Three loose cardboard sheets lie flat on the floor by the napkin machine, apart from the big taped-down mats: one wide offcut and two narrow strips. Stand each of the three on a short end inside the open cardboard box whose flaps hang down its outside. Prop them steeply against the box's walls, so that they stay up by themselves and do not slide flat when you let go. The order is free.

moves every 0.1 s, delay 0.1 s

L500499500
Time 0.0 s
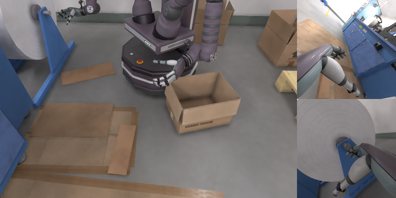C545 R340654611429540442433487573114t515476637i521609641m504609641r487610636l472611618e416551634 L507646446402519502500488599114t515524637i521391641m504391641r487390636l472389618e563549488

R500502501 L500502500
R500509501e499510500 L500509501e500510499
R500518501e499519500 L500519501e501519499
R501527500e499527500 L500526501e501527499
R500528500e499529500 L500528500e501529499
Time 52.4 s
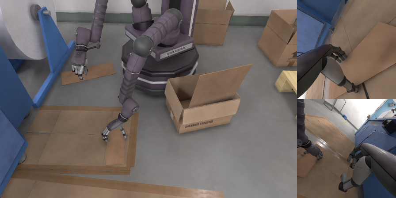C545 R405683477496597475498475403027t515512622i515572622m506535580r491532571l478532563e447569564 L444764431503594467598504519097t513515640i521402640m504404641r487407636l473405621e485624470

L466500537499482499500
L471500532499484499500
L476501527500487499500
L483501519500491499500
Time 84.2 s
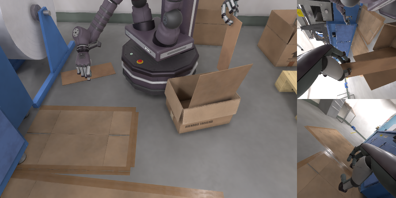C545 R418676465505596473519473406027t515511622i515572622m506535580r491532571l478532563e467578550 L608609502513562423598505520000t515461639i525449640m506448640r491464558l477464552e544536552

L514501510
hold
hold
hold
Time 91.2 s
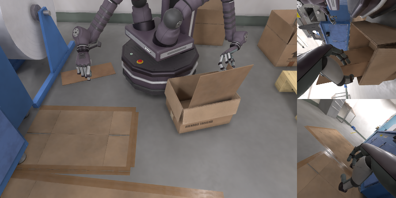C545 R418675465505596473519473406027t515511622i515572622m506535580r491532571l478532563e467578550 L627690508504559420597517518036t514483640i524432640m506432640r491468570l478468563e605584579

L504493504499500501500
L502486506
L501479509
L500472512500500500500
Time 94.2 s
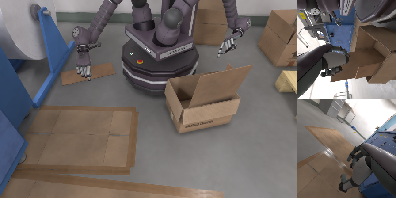C545 R418675465505596473519473406027t515511622i515572622m506535580r491532571l478532563e467578550 L628671517504559419597519518000t534410606i530381640m505469569r491473567l478471561e596571579

R499500502 L496498498501501500500r500500497
R498502506 L490497495502502500500r500500497
R495505513 L477494488505506499500
R491509522500499500500 L461491480508510498500r500498497
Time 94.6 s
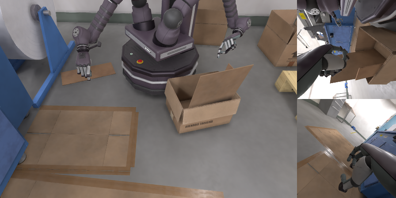C545 R417676466505596473519473406027t515511622i515572622m506535580r491532571l478532563e467578550 L625671516502561421597519516000t534411605i530382640m505469567r491473563l479470557e595568577

R488512528 L448489473510513498500
R486514533501498499500e489500502 L441488470511515498500
R486515533 L440487469512515499500
R486514534501498500500 L439487468512516499500
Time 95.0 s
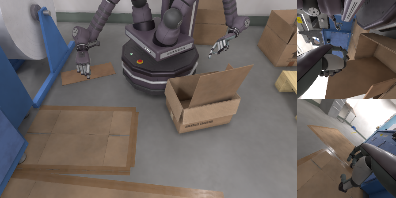C545 R413680476506596474520473406027t515511622i515572622m506535580r491532571l478532563e464577551 L606667507492570429599515503000t534411605i530382640m505469567r491471561l479470557e588556564

R486515534500498500500 L439487468512516499500
R486514534500498500500 L439487468512516498500e461469434
R488513530 L445489472511514499500e459475434
R490510525 L455492478508511499500e462482441
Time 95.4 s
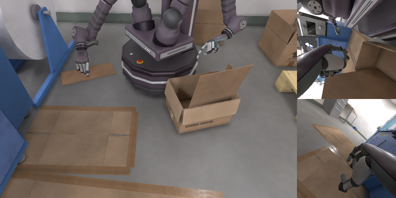C545 R409685486506596474522473406027t515511622i515572622m506535580r491532571l478532563e460577552 L588664498483579441599513489000t534411605i530382640m505469567r491471561l479470557e580548549

R493507519500499499500 L466493483506509500500e467489450
R493505516 L472494486505508500500e469492455
R494505515500499500500 L473495486505507500500e477494475
R492508519501499500500 L466494482506508500500e488494508
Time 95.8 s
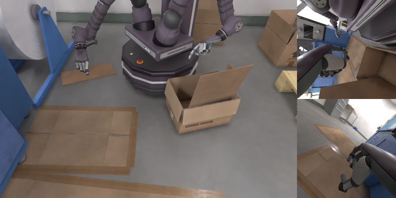C545 R406688493507596474523473407027t515511622i515572622m506535580r491532571l478532563e456578553 L575662492477584451597514479000t534411605i530382640m505469567r491471561l479470557e565542527

R490510524 L457491478508511499500e497494531
R488512529500498500500 L447488473509513498500
R488513531500498500500e484507502 L442487469510515498500
R487514533500498499500e483508502 L439487468511515498500
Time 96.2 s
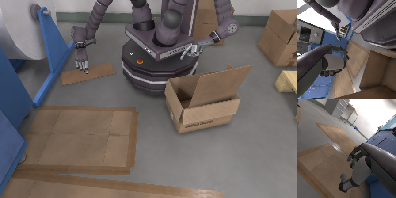C545 R403691500507596474524473407027t515511622i515572622m506535580r491532571l478532563e453579554 L561660485473588461594515469000t534411605i530382640m505469567r491471561l479470557e564541535

R487514534500498499500e483509502 L438488467512516499500
R486514534 L437488467512516499500
R487514534500498500500 L437488467511516499500
R487514534 L437488467511515499500
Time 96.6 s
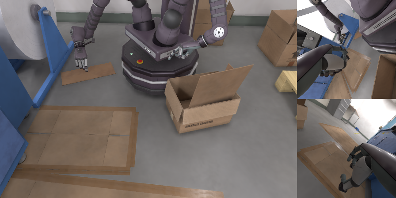C545 R398696513508596474526473407027t515511622i515572622m506535580r491532571l478532563e445582555 L538656474470594482587519454000t534411605i530382640m505469567r491471561l479470557e563541528

R487514535501498500500 L437488468511515499500
R487514534e480512505 L435490469511515499500
R486514534e480513505 L434493473511515499500
R487514534500499499500e480514505 L432497478511515499500
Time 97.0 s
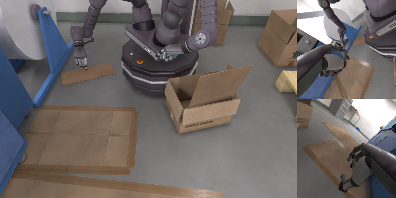C545 R395701523508597475528474408027t515511622i515572622m506535580r491532571l478532563e440584557 L520654465470595498579523443000t534411605i530382640m505469567r491471561l479470557e557543516

R487514534e479513507 L431502484510514498500
R488514534500498500500e479514507 L431508492509512498500
R488515535e479514508 L432514501507510497500
R488514534e479515509 L435520511506508497500e458513473
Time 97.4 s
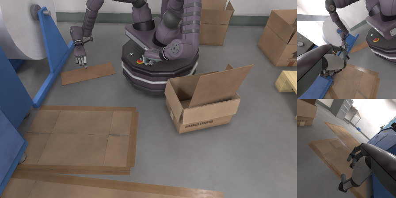C545 R390706535509597475529474408027t515511622i515572622m506535580r491532571l478532563e432590559 L494655461474595515569529434000t534411605i530382640m505469567r491471561l479470557e541548498

R488515534500499500500e478515510 L439525519504507497500
R488514534e479516510 L444530527503505497500
R488515534500499500500 L450533533502503497500
R488515534500499499500 L454535538500501497500
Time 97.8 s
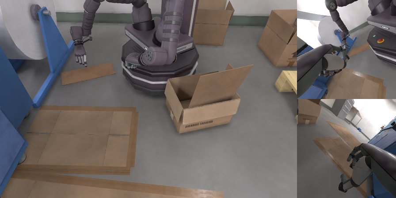C545 R386711545509596475530474408027t515511622i515572622m506535580r491532571l478532563e427594562 L477664467479595521566530431000t534411605i530382640m505469567r491471561l479470557e531551492

R488515534 L458536541499500497500
R489515534500499500500 L459537542499500497500
R489515534e481520512 L460538543499500497500
R489515535500499500500 L461538543499500497500
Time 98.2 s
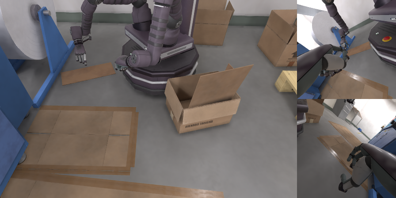C545 R382717558510596475531474409027t515511622i515572622m506535580r491532571l478532563e418600567 L461678483484596522567527430000t534411605i530382640m505469567r491471561l479470557e518556489

R489515535 L461538543499500497500
R489515535500499500500 L461538543499500497500
R490515534 L460538543499499497500
R489515534 L460538543499499497500
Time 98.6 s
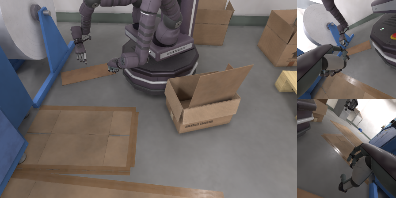C545 R378722569510596475532473409027t515511622i515572622m506535580r491532571l478532563e411607573 L448691497488597521568524430000t534411605i530382640m505469567r491471561l479470557e505562487

R489515534e483521518 L460538542499499497500
R489515534e484522518 L460538542499500497500
R490515534 L460538542498500497500
R489515534499499500500 L460537543498500497500
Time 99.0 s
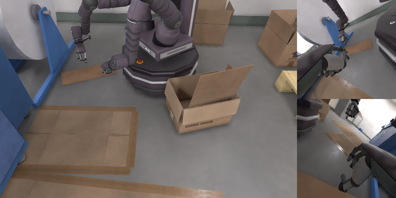C545 R375727579510596475532473409027t515511622i515572622m506535580r491532571l478532563e407612577 L436703509491598520569520431000t534411605i530382640m505469567r491471561l479470557e494568487

R490516534 L460537543
R490516534 L460537543499500498500
R490515534 L460538542499499497500
R490515534e488522523 L460538542499499497500
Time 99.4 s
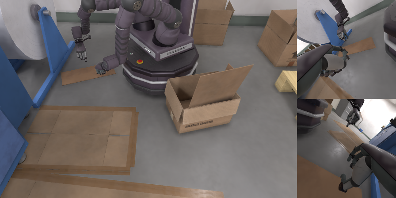C545 R372732591510596475533473410027t515511622i515572622m506535580r491532571l478532563e402618585 L423715523495598519570517430000t534411605i530382640m505469567r491471561l479470557e480579490

R490515535500500501500e490524523 L460538542499499497500
R489515535 L460538542499500497500
R489514534500499501500 L460538543499500497500
R490515534 L460538542499500497500
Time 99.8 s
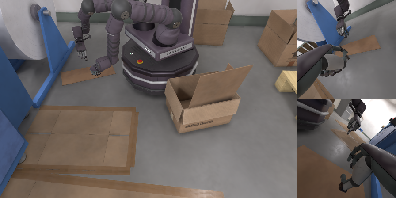C545 R368737602510596475533473410027t515511622i515572622m506535580r491532571l478532563e398626593 L410729537500598518571513430000t534411605i530382640m505469567r491471561l479470557e466592497

R490515534 L460538542e469546533
R491515533 L461536540499500498500
R491513529 L465533537499499498500
R493509524 L472526529
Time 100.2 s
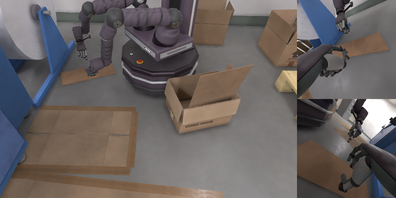C545 R364743615510596475534473410027t515511622i515572622m506535580r491532571l478532563e395634605 L396743553504598517571509430000t534411605i530382640m505469567r491471561l479470557e454611509

R495506517 L480518521
R497504510 L488510512500500500500
L494504505
hold
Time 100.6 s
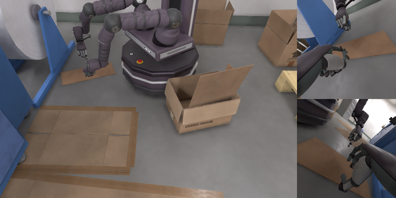C545 R363745619510596474534473410027t515511622i515572622m506535580r491532571l478532563e395637609 L391748558505598517572508431000t534411605i530382640m505469567r491471561l479470557e451617513

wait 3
L500499500
R500498500
L500498499
hold
hold
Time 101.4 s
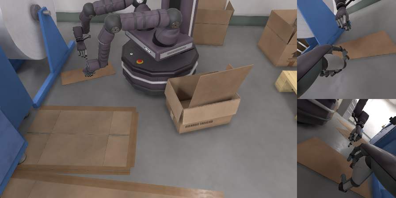C545 R363745619510596475534473410027t515511622i515572622m506535580r491532571l478532563e395637610 L390748558505598517571508431000t534411605i530382640m505469567r491471561l479470557e451618513

hold
L501500500
R500504499 L501504500
R501511499 L501511500
R502526499 L501523500
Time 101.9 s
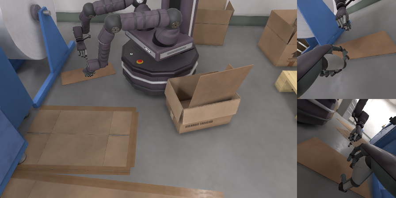C545 R363745619510596475534473410027t515511622i515572622m506535580r491532571l478532563e395637610 L390748558505598517571508431000t534411605i530382640m505469567r491471561l479470557e451618513

R502537498499499500500 L501533501
R502542498 L501537501
R502539498 L501535501
R501530499 L500527501
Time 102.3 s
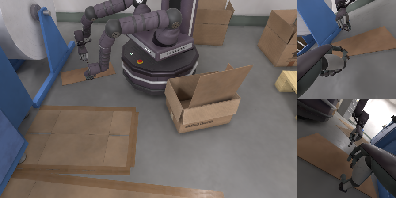C545 R363758619511596474535472411027t515511622i515572622m506535580r491532571l478532563e396649615 L390759558505598517572508431000t534411605i530382640m505469567r491471561l479470557e450629515

R501520499 L500518500
R500511499 L500509500
hold
hold
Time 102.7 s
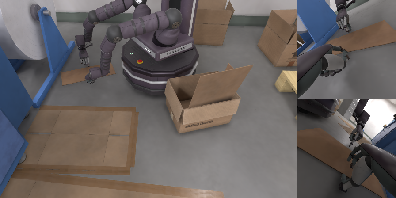C545 R364765618511596474535472411027t515511622i515572622m506535580r491532571l478532563e398653618 L391765558505598517571508431000t534411605i530382640m505469567r491471561l479470557e451634516

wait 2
R501500500 L500500500
R501502500 L500503500
R500504500 L500505500
R500506500 L500507500
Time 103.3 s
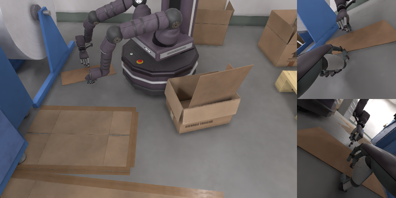C545 R364766618510596474535472411027t515511622i515572622m506535580r491532571l478532563e398654618 L390766558505598517571508431000t534411605i530382640m505469567r491471561l479470557e451635516

R500506501 L500507500
R500506501 L500507500
R500506500 L500506500
R501499499 L501498500i499501500
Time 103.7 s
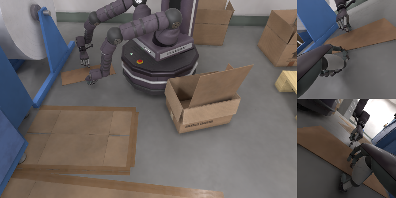C545 R364768618510596474535472410026t516512622i515572622m506535580r491532571l478532563e399656620 L390768559504598517571509431000t534411605i530381640m505469567r491471561l479470557e451638517

R501498499 L501497500
Rt499498500 Li498502501
hold
hold
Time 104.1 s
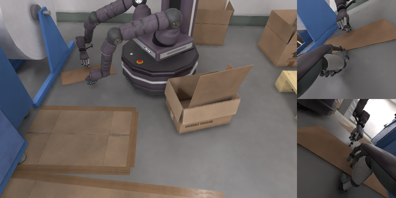C545 R364767618510596474535472410027t515512622i515572622m506535580r491532571l478532563e398655619 L390768559504598517571509431000t534411605i529382640m505469567r491471561l479470557e451637516

hold
L500500500
L501502500
L501505500
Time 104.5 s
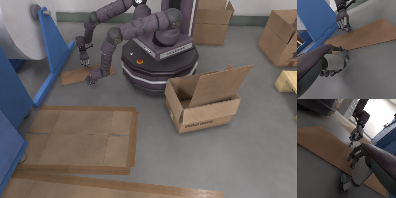C545 R364767618510596474535472410027t515511622i515572622m506535580r491532571l478532563e398655619 L390768559505598517571509431000t534411605i529382640m505469567r491471561l479470557e451637517

L501507500
L500499500500500500500i500502501
L501498500
Li499503501
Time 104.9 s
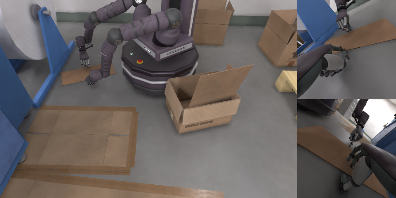C545 R364767618510596474535472411027t515511622i515572622m506535580r491532571l478532563e398656619 L390768558504598518571510431000t534411605i530382640m505469567r491471561l479470557e451638516

hold
hold
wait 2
R501499498 L501499500499500500500
R502498496
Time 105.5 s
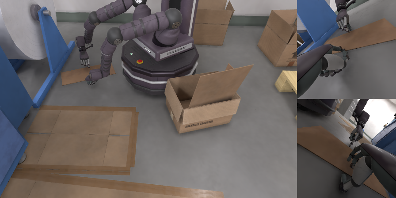C545 R364767618510596474535472410027t515511622i515572622m506535580r491532571l478532563e398655619 L390768559504598517571509431000t534411605i529382640m505469567r491471561l479470557e451637516

R502498493
R502498493 L500500500
R503499493
R503499493
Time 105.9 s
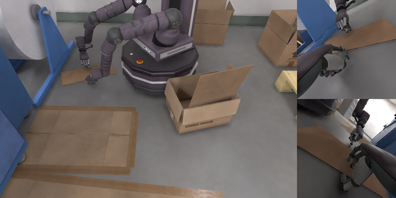C545 R364767616510596474535472411028t515511622i515572622m506535580r491532571l478532563e398654617 L390768558504598517571509431000t534411605i529382640m505469567r491471561l479470557e451637516

R503499492
R503499493
R503499493
R503499493
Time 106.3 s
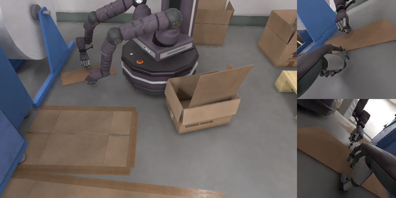C545 R365767614510596474535472410028t515511622i515572622m506535580r491532571l478532563e398654615 L390768558504598517571509431000t534411605i529382640m505469567r491471561l479470557e451637516

R502499493
R503499492
R503499492t500502500
R500499500 L500499500500500500500
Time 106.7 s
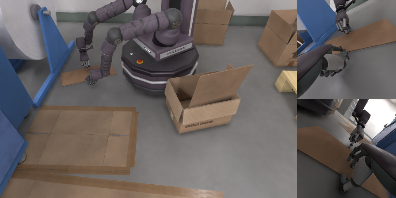C545 R366767612510596474535472410029t515510622i515572622m506535580r491532571l478532563e398653613 L390768558504598517571509431000t534411605i529385641m505469567r491471561l479470557e451637516

Rt500503499 Li500498499
Li501497499
R500499501t500502499 Li501497499
hold
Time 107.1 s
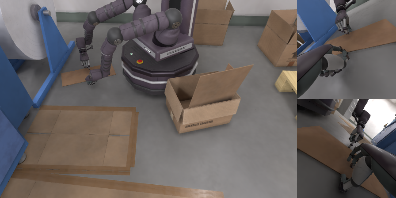C545 R366767612510596474535472410027t515511622i515572622m506535580r491532571l478532563e398653614 L390768558504598518571510431000t534411605i529385641m505469567r491471561l479470557e451637516

Li501496499
hold
R501499497t499501499 L500501501i501495498
R502499495 L500502501
R502497494 Li501494498
R502494495
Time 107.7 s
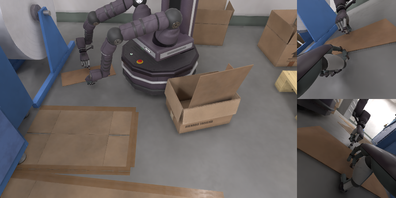C545 R366767612510596474535472410028t515511622i515572622m506535580r491532571l478532563e398653613 L390768558504598518571510431000t534411605i530385641m505469567r491471561l479470557e451637516

R502488495
R502481495 Li500493497
R503473493 Li500492497
R503466491
